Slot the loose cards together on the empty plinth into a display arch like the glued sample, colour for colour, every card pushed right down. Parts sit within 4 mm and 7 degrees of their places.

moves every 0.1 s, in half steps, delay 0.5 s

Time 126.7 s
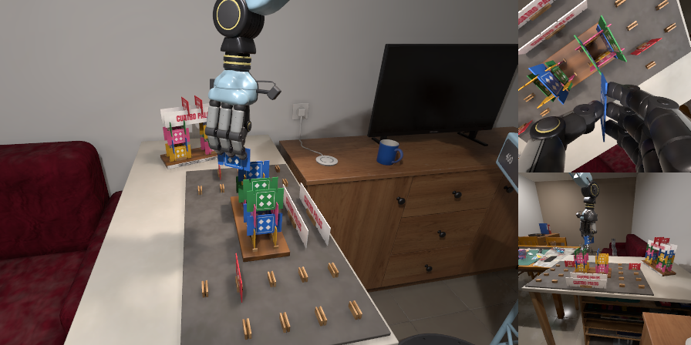C527 R487568422495599488467487407000t500488675i530508677m500508678r470509677e578432394

R510564537501470498500
R504550516503482499500
R501526503502492501500
hold
hold
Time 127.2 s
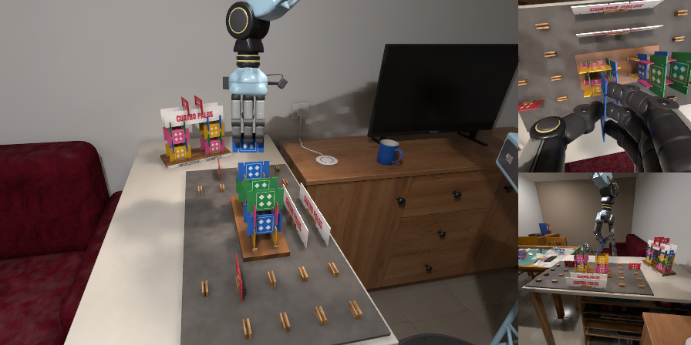C527 R494575448501599487510486401000t500488675i530508677m500508678r470509677e577439411

hold
R500504500
R502508501502502501500
R502514501
R503516499
R501520498
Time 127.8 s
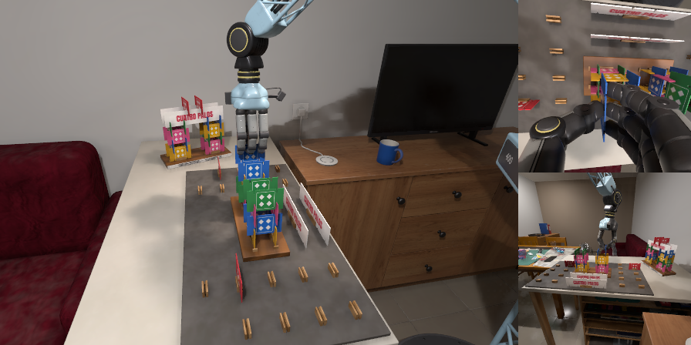C527 R495582450502599487518487403000t500488675i530508677m500508678r470509677e575443414

R500522500
R500524500
R500522500
hold
R500504500
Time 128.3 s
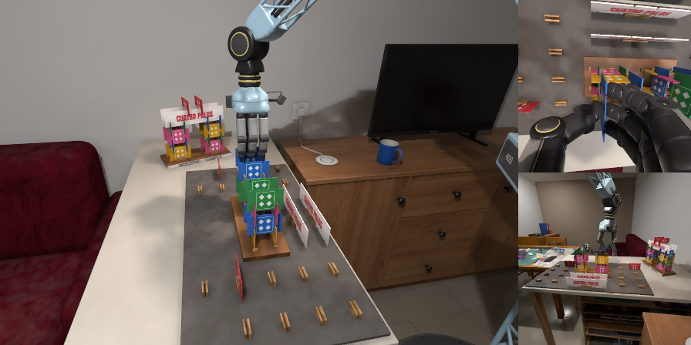C527 R495585450502599488517488402000t500488675i530508677m500508678r470509677e574444415

hold
hold
Rt500507497i500497499m500495498r500497499
Rt500502499i500499500m500498500r500499500
Rt500499500i500501500m500501500r500501500
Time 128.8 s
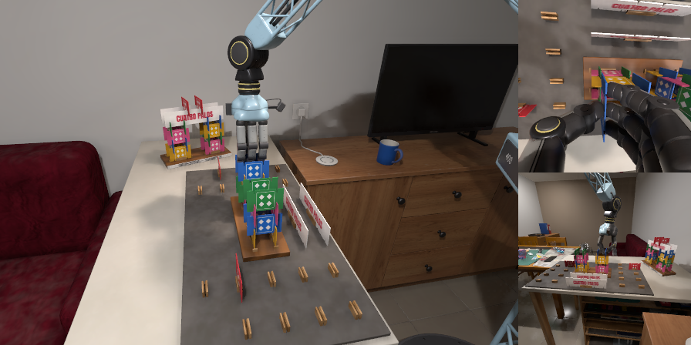C527 R495589450502599488517488402000t500488675i530508677m500508678r470509677e572446416

hold
Rt500499500i500501500r500501500
Rt500499500i500501500m500501500r500501500
Rt500497500i500503500m500503500r500503500
Rt500493500i500508500m500509500r500507500
Rm500508500
Ri500506500
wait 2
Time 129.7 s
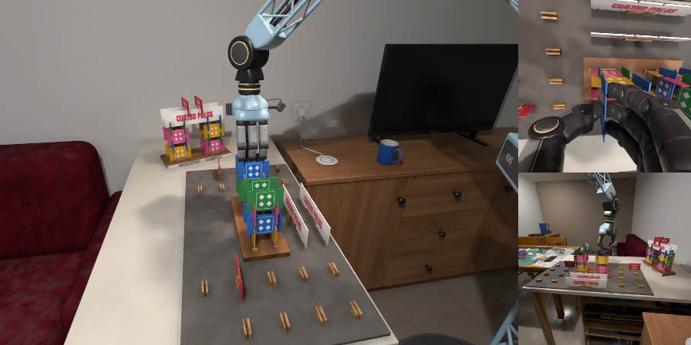C527 R495589450502599488517488402001t500486675i530510678m500510678r470511677e572446416

R500494500
R500472500
R503446499500502500500
R520430494500508500500
R542434485500520500500e541446467
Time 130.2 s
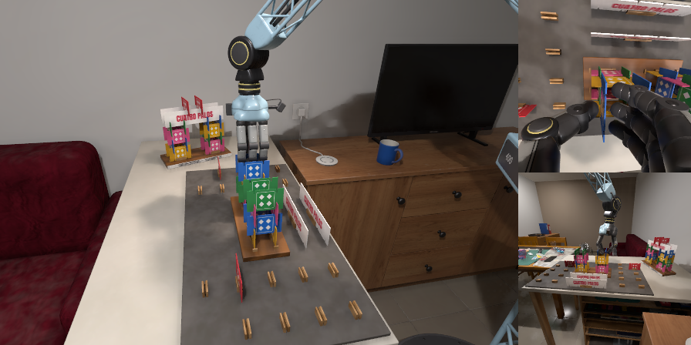C527 R495589450502599488517488402016t500479676i530518678m500518678r470518677e572446416

R575460473498540499500
R603488462498560499500
R618514457498574499500
R619526458500580500500
R611546460498580499500
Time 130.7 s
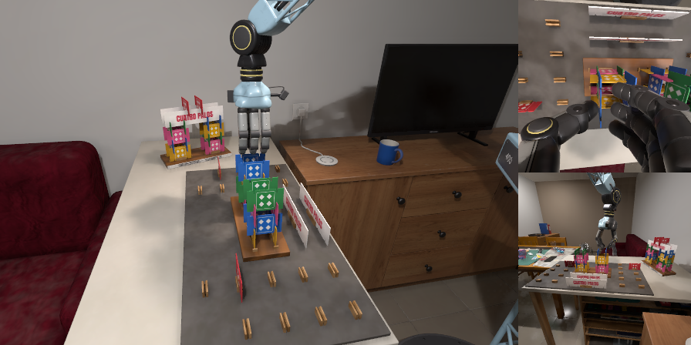C527 R499577449501599488511488401016t500479676i530518678m500519678r470518677e579438412

R600562462498580499500e514482473
R583586471498580499500
R564600476498578499500
R543606484498578499500
R526598492500574500500
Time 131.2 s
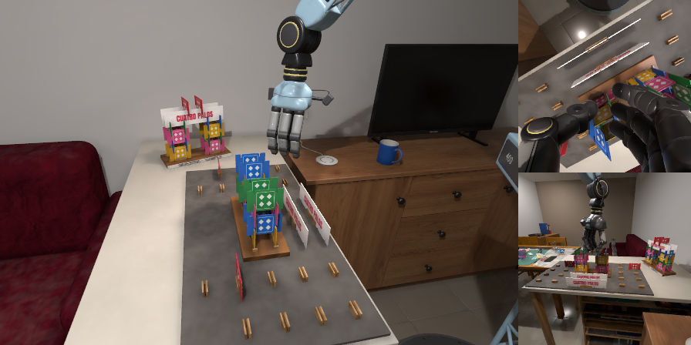C527 R526581439493599489452487413016t500479676i530518678m500519678r470518677e593424403

R512576496501558498500
R507552497500538500500
R501526498500518500500
hold
R498500499
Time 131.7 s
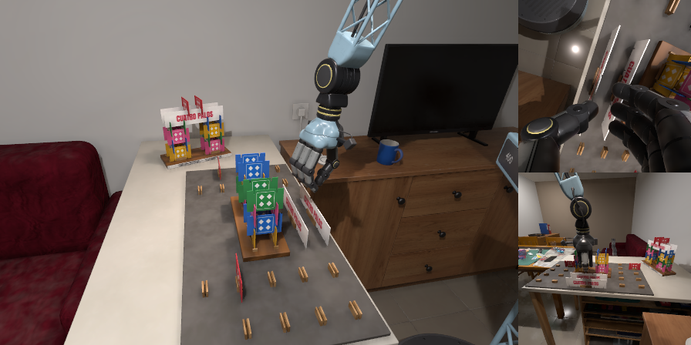C527 R540602434488599494410487459016t500479676i530518678m500519678r470518677e588428404

hold
hold
R500518500t500503500i500497500m500496500r500498500
R501536498t500504500i500496500m500495500r500496500
R501542498m500495500r500496501
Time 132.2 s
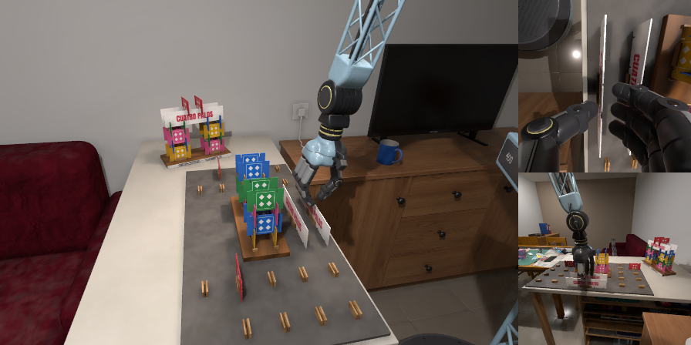C527 R541612434488599497402488482016t500479676i530518678m500519678r470518677e581434408

R500532500t500504501i500496501m500495500r500496501
R501518498t500504500i500496500m500495500r500496500
R500510500t500505500i500495500m500495500r500494500
Rt500505500i500494500m500495500r500494500
R500496500t500505500i500495500
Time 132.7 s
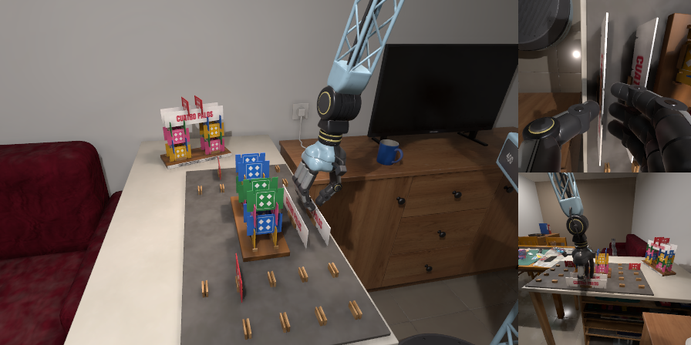C527 R542617433488599497402488482009t500482676i530515678m500514678r470515678e579438412

R500472500t500502499i500500499m500498499r500499499
R500444500t500506497i500499498m500497498r500497498e517460445
R494410499t500510495i500496498m500495497r500495497e530442413
R486388496t500511495i500495498m500494497e541434398
R473378495i500494498m500493497r500495498e546438397
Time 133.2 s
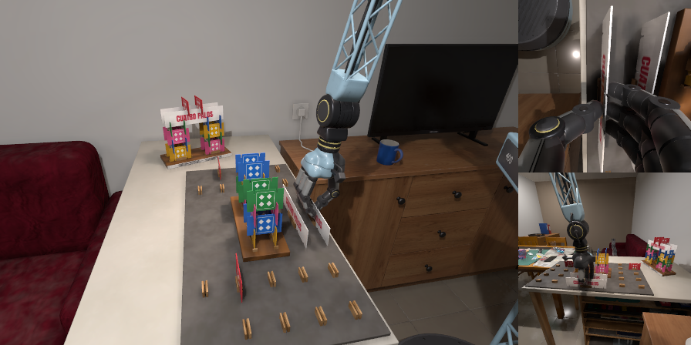C527 R542620433488599497402488482000t500487676i530509679m500509679r470509679e578440415

R460380492e543448407
R442390488e533464419
R426402488e519478434
R409416484e500494446
R397430482e484506457
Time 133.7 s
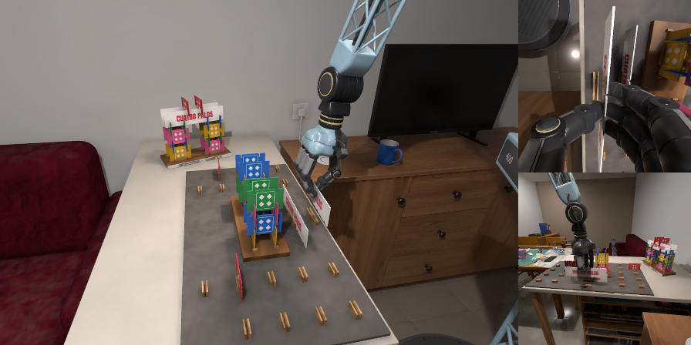C527 R539598433487599497403487481000t500488675i530509678m500508678r470508678e587426396

R387444478e470516465
R384458479e460526473
R389478479e451534480
R403496483e447538487
R435518488
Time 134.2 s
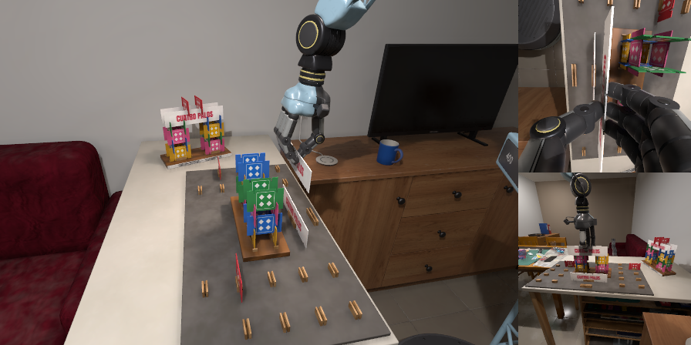C527 R520574429488599497403488481000t500488675i530509678m500508678r470508678e591421380

R466528494
R489524498
hold
hold
hold
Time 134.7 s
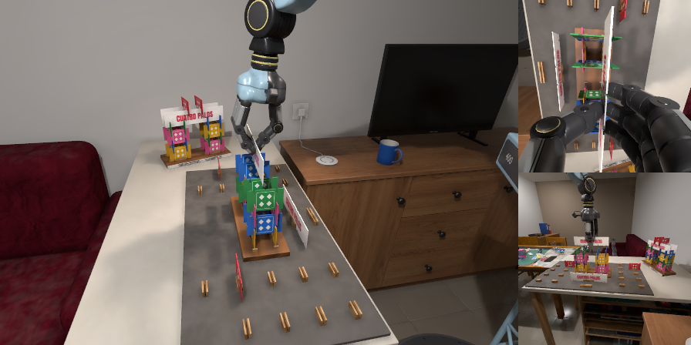C527 R494570424489599497402489481000t500488675i530509678m500508678r470508678e579429375

hold
R502506501
R502512501498498499500
R502518501
R499518502
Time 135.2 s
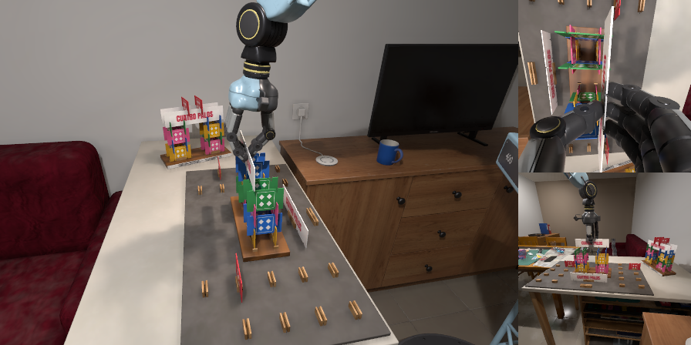C527 R493573424488599497402488481000t500488675i530509678m500508678r470508678e577431376

R500520500
R500522500
R502524501
R502520501
R500512500
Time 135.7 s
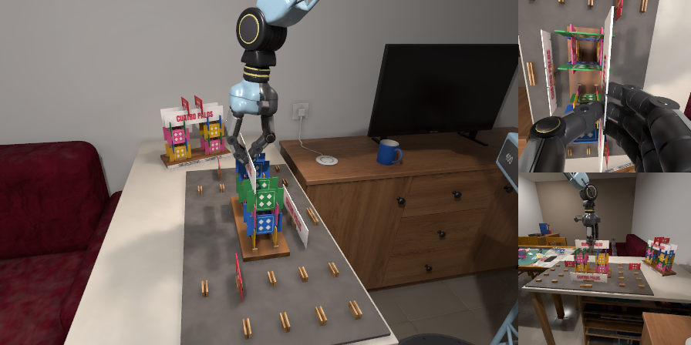C527 R493575424489599496403488481000t500488675i530509678m500508678r470508678e576432377

hold
hold
hold
Rt500505498i500498499m500497499r500498499
Rt500499500i500499500m500499500r500499500
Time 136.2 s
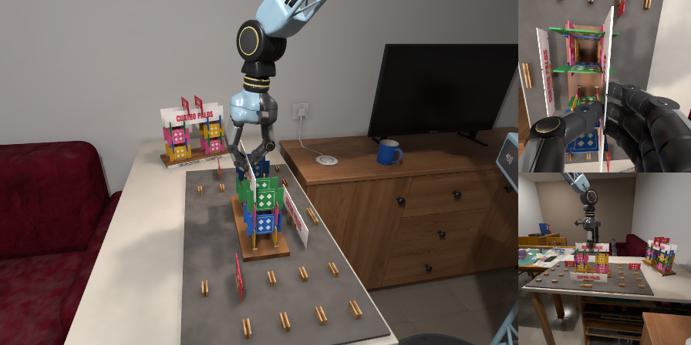C527 R493581424489599496403488481000t500488675i530509678m500508678r470508678e574434378

Ri500501500m500501500r500501500
hold
Rt500499500i500501500m500501500r500501500
Ri500502500m500502500r500502500
Rt500495500i500505500m500506500r500506500
Rt500492500i500507500m500508500r500508500
Rt500494500i500506500
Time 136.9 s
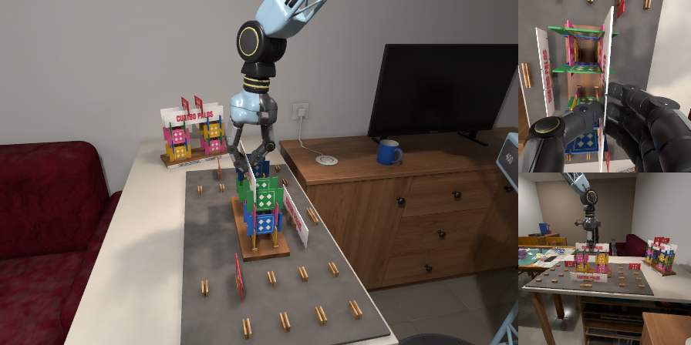C527 R493581424489599496403488481000t500486676i530510678m500509678r470509678e574434378

Rt500497500i500504500r500504500
hold
hold
R500484500
R500454500
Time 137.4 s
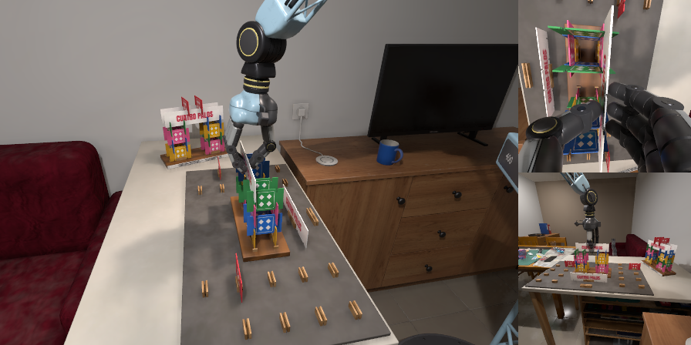C527 R493581424489599496403488481009t500483676i530514678m500514678r470514678e573434378

R512434503
R535434505
R565464512e551462496
R595502520e547466507
R610546522
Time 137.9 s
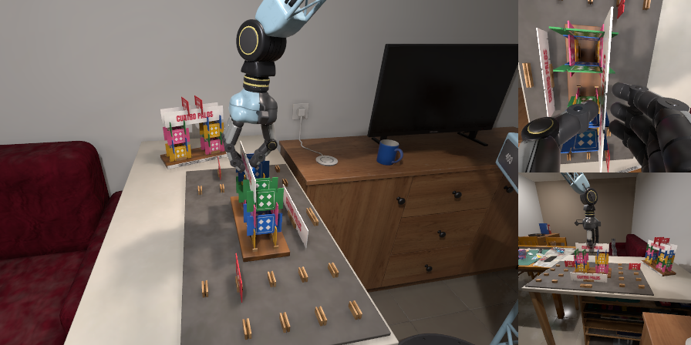C527 R493577424489599496403488481015t500480676i530518678m500518678r470518678e575433378

R609576521
R588602516500500500500
R564618511
R542624507
R525622506500502500500e441556558
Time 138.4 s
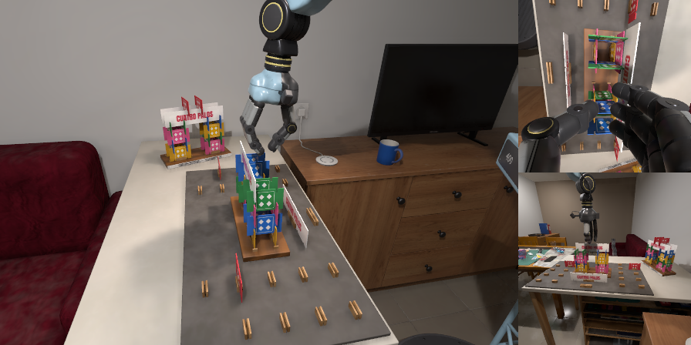C527 R511572428488599497403488481015t500480676i530518678m500518678r470518678e587424379

R514604504
R506576501
R503544499502500501500
R501518498
hold
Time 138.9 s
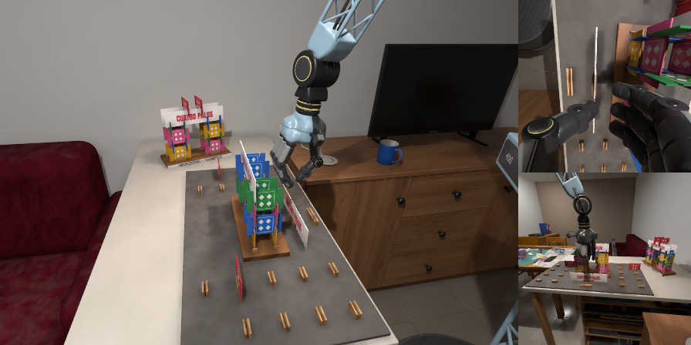C527 R526601431488599496403488481015t500480676i530518678m500518678r470518678e578432393

hold
hold
R500518500t500501500i500499500m500498500r500499500
R502534501t500505500i500496500m500495500r500495500
R502542501m500495500
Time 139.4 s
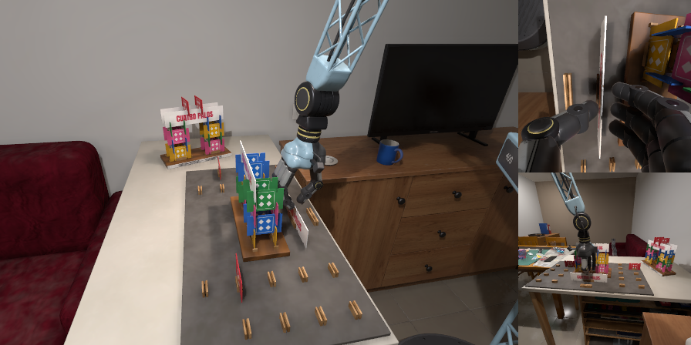C527 R527612430488599497402488482015t500480676i530518678m500518678r470518678e573438399

R500532500t500505500i500496500m500495500r500495500
R501518498t500505500i500496500m500495500r500495500
R500508500t500505500i500496500m500495500r500495500
Rt500505500i500496500m500495500r500495500
R500496500t500502500i500496500m500496500r500496500
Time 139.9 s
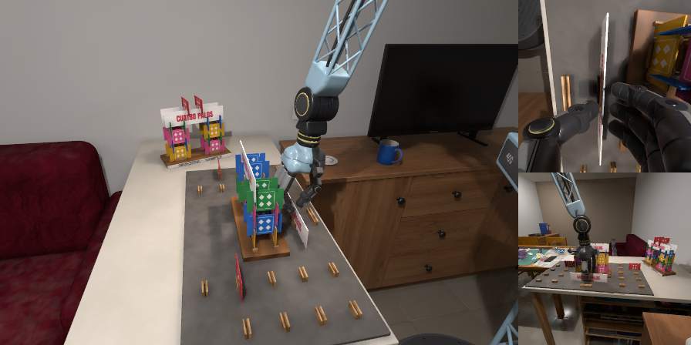C527 R527616431488599497402488482011t500482676i530516678m500515678r470516678e572440401

R500470500t500499500i500496500m500499499r500500499
R500438500t500505498i500499500m500497499r500498499
R498400499t500510495i500498498m500495497r500496498
R497376498t500513494i500497498m500494497r500494498e554432418
R489364498i500496498
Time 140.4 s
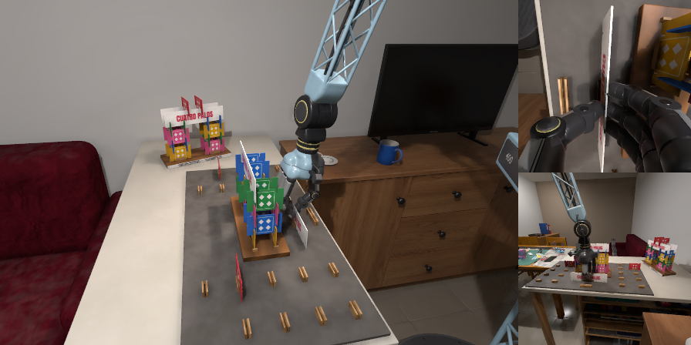C527 R527620431488599497403488482000t500487676i530510678m500509679r470510679e570443404

R481364496
R465370495m500494498
R449382492
R427412486
R414448483e478512468
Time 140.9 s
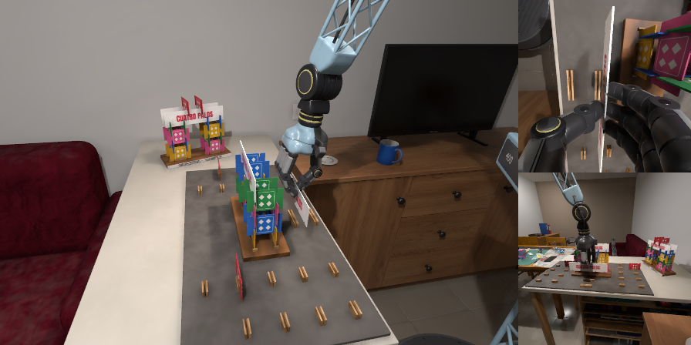C527 R526595430487599497403487481000t500488675i530510678m500509678r470508678e582429390

R430492488
R458520493
R485522498
hold
hold
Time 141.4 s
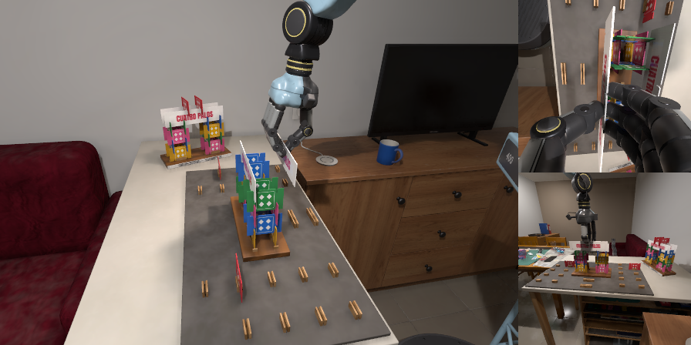C527 R514570428487599497403487482000t500488675i530510678m500509678r470508678e591421380

hold
R499504502500498500500
R497510501498496499500
R498516499
R500520500
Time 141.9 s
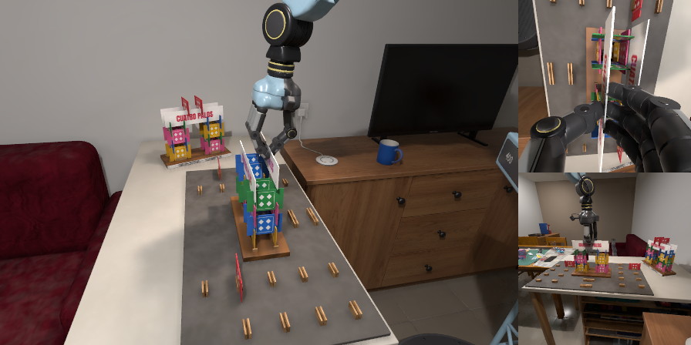C527 R507572427488599497402488482000t500488675i530510678m500509678r470508678e585425378

R502522501
R502522501
R500522500
R500520500
R500512500
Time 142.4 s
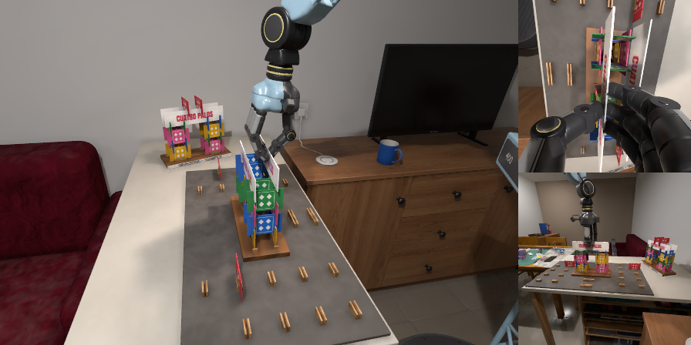C527 R506575427489599496403488480000t500488675i530510678m500509678r470508678e583427379

hold
hold
hold
R500502500t500508497m500495498r500496499
Rt500503499i500499499m500498499r500499499
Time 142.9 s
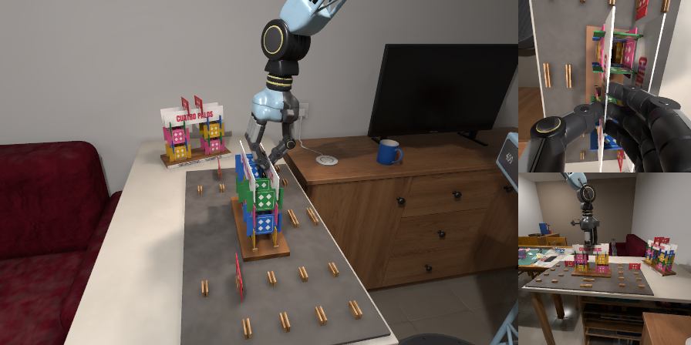C527 R506580427489599496403488480000t500489675i530510678m500509678r470508678e580429380

Rt500499500i500501500m500501500r500501500
hold
Rt500499500i500501500m500501500r500501500
Rt500499500i500501500m500501500r500501500
Rt500497500i500503500m500503500r500503500
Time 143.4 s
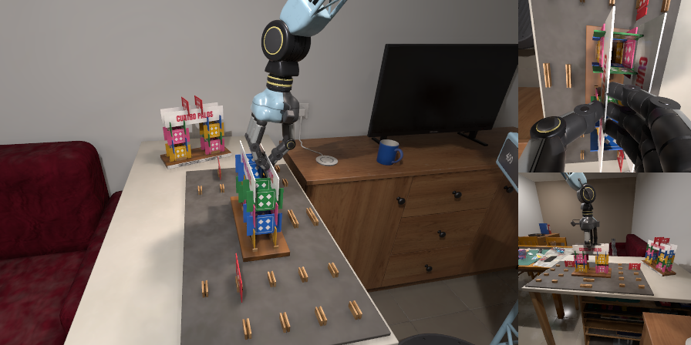C527 R507580427489599496403488480000t500488675i530510678m500509678r470509678e580429380

Rt500492500i500507500m500508500r500507500
Rr500507500
Rt500495500r500506500
hold
hold
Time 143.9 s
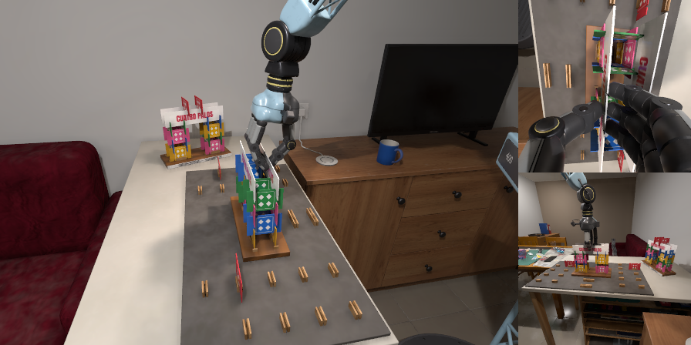C527 R506580427489599496403488480002t500486676i530512678m500511678r470511678e580429380

R500494500
R500470500
R499444495
R494430475
R487436452e532476459
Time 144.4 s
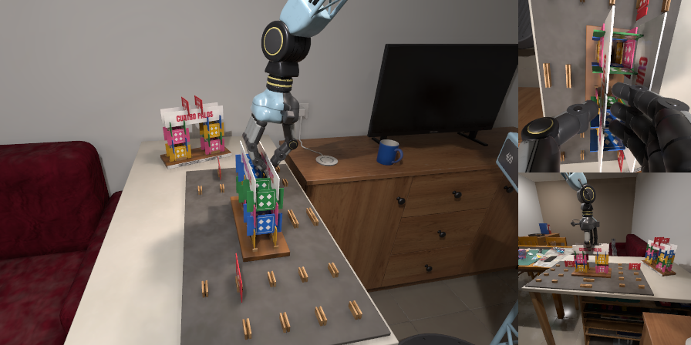C527 R506580427489599496403488480016t500479676i530518678m500519678r470518678e580429380

R475460417e519486446
R467484389e507496441
R462504374e499504441
R464516375e491510441
R466534379
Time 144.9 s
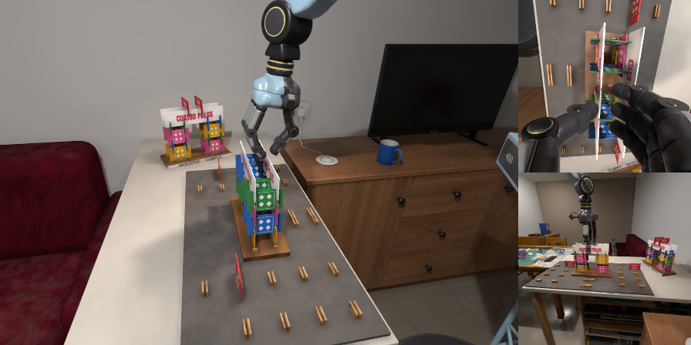C527 R505568422488599496403488480016t500479676i530518678m500519678r470519678e587423375

R466550386
R470572400500502500500
R474590416
R481610435
R486618454e436560482
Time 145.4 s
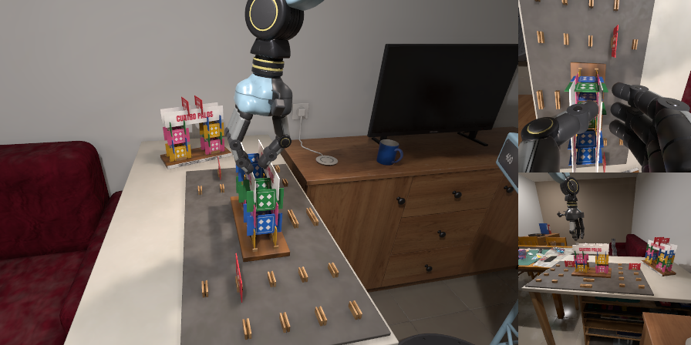C527 R497569393489599497403488480016t500479676i530518678m500519678r470519678e586425361

R493618473e437562492
R495608485498502503500e442558502
R498584496e456544511
R500556500e471530513
R502528501e486514512
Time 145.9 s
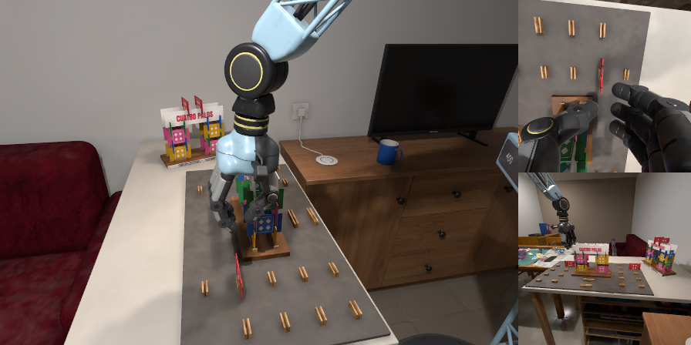C527 R491593372490599497402489481016t500479676i530518678m500519678r470519678e573437351

Re495504509
hold
hold
hold
R501518503502500501500t500503500i500497500m500496499r500497500
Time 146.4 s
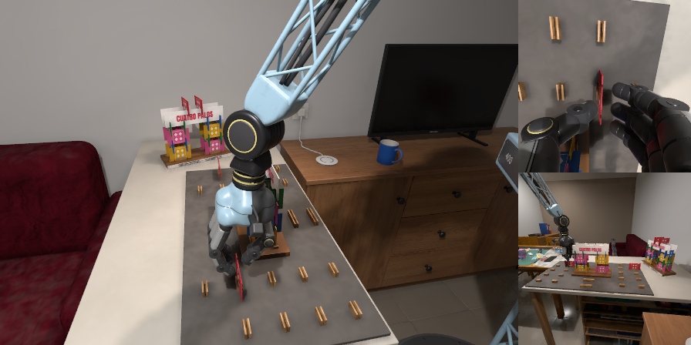C527 R490612370488599497402488482016t500479676i530518678m500519678r470519678e563448352

R501536503t500505500i500496500m500494499r500495500
R501542503m500494500
R499530502t500505500i500496500m500496500r500495500
R502518501t500504500i500496500m500496500r500495500
R500510500t500504500i500496500m500495500r500495500
Rt500504500i500496500m500495500r500495500
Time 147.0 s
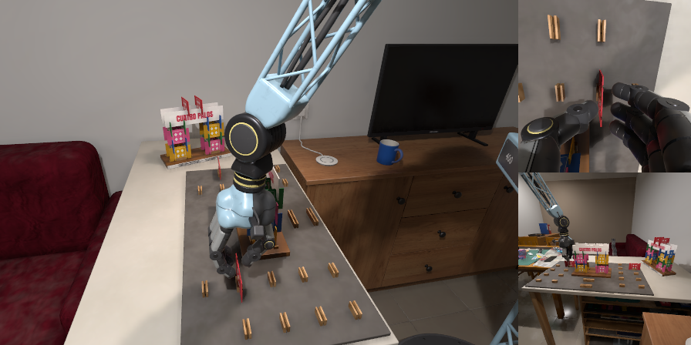C527 R491614370488599497402488482013t500480676i530517678m500517678r470517678e561450352

R500496500t500504500i500496500r500496500
R500472500t500501500i500499500m500499500r500499500
R500444500500498500500t500504498m500497499r500498499
R501410503500488500500t500509496i500497499m500495498r500496498
R503390507501478498500t500512494i500495497m500493497r500494497
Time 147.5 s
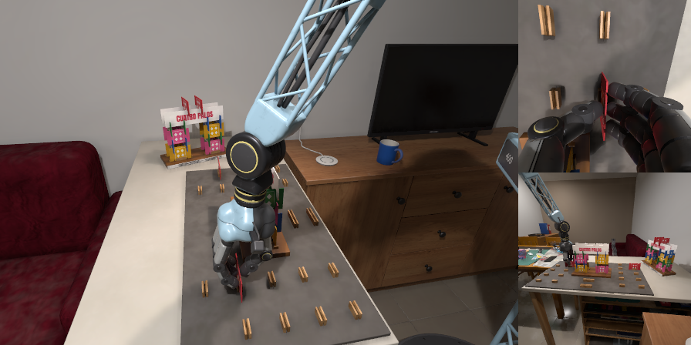C527 R490620370488599497402487482000t500487676i530511678m500510678r470510678e558453353

R503378511501460498500t500511495e564430518
R505376515501446498500t500511495i500494498m500493497r500494498e564432534
R505378526498436499500e562436549
R508382537498432499500
R511390551501430498500
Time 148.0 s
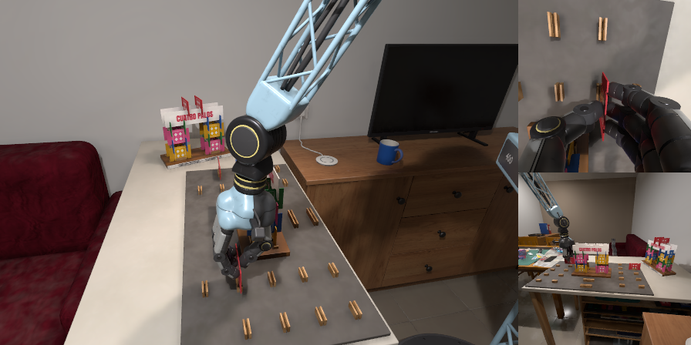C527 R490607371487599497404487477000t500488676i530510678m500509679r470508678e567443354

R515398568501430498500
R520418587499430497500
R524440603499432497500
R524464615499432497500
R526480616501432498500e504502566
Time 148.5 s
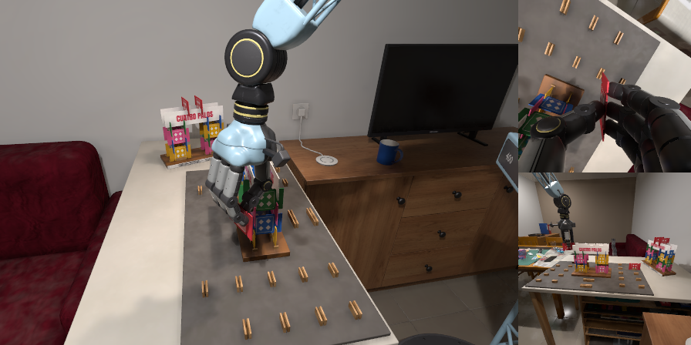C527 R492577376490599491427487433000t500488675i530509678m500509678r470508678e583427366

R524496611500434500500e497510559
R522508595500440500500
R515518568501454498500
R509524538501472498500
R503520514501486498500
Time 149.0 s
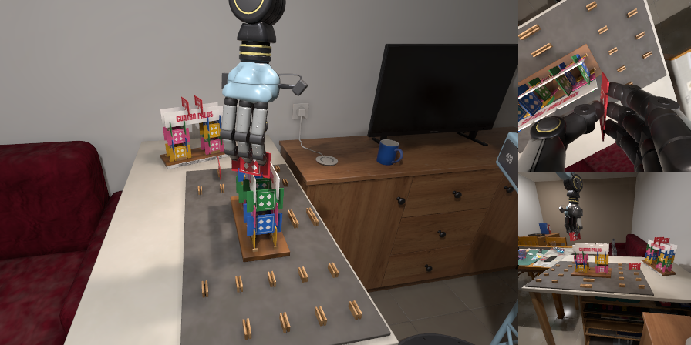C527 R497560400497599488478488403000t500488675i530509678m500509678r470508678e589423383

hold
hold
hold
R500504500500498500500
R499508502498496499500
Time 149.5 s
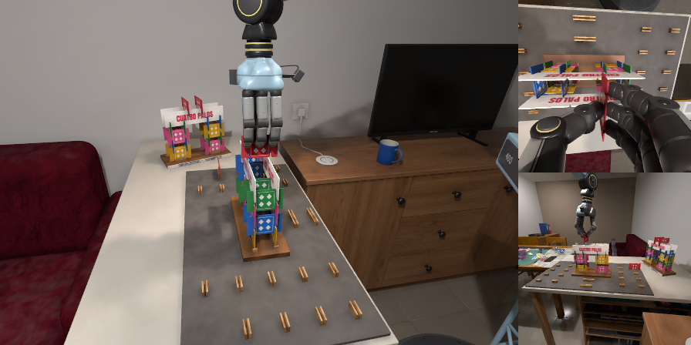C527 R501564418503599488518487402000t500488675i530509678m500509678r470508678e586426393

R499514502
R499518502
R500520500
R500522500
R500522500
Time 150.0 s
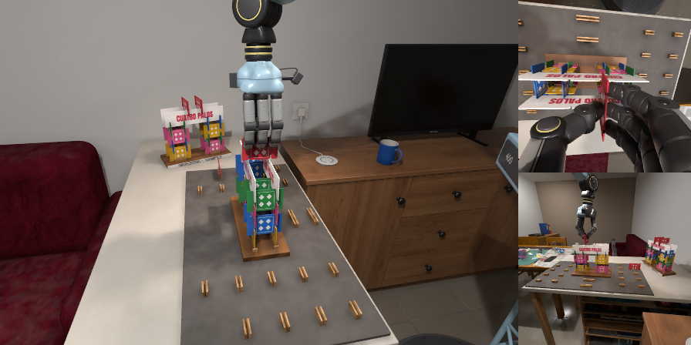C527 R501564418503599488520487403000t500488675i530509678m500509678r470508678e586427393

R500520500
R500512500
hold
hold
hold
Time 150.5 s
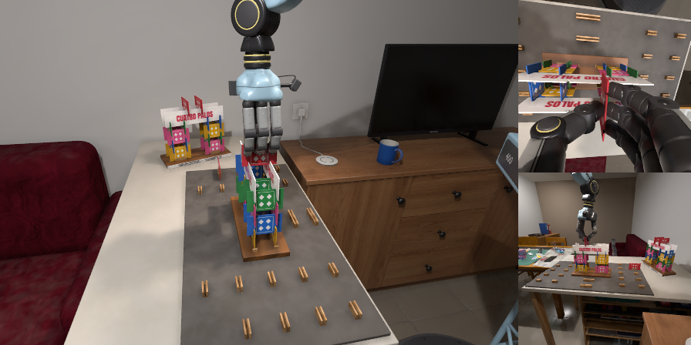C527 R501569419504599487520487403000t500488675i530509678m500509678r470508678e583429394

Rt500508497i500496498m500495498r500496498
Rt500503499i500499499m500498499r500499499
Rt500499500i500501500m500501500r500501500
hold
Rt500499500i500501500m500501500r500501500
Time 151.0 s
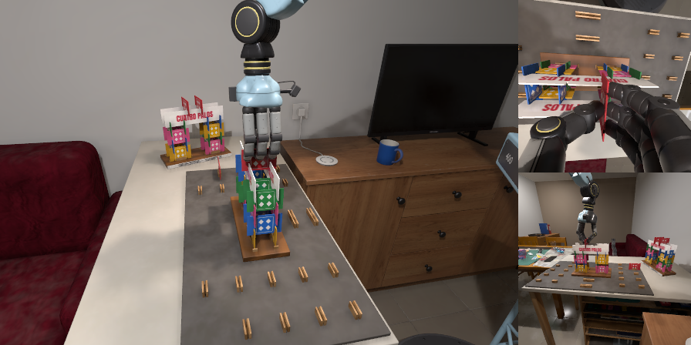C527 R501571418504599487520487403000t500488676i530510678m500509678r470508678e582429395

Rt500499500i500501500m500501500r500501500
Rt500497500i500503500m500503500r500503500
Rt500492500i500506500m500507500r500508500
Ri500507500m500508500r500508500
Rt500495500i500505500m500506500
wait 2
R502496501
R502474501
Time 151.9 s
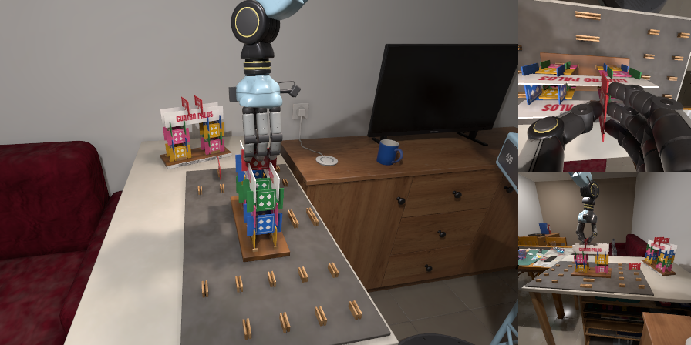C527 R501571418504599487520487403009t500482676i530515678m500514678r470514678e582429395

R500448504
R491436523500504500500
R481446547500510500500
R466478580500520500500
R456504604500532500500e459540536
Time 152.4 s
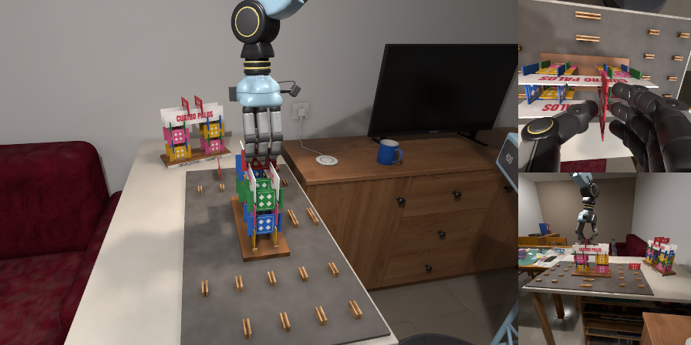C527 R501570419504599487520487403016t500479676i530518678m500519678r470518678e583429394

R451524615500544500500e448552543
R453530616500552500500e447556545
R454536615501556503500e449560546
R454538615501558503500
R452542614501558503500
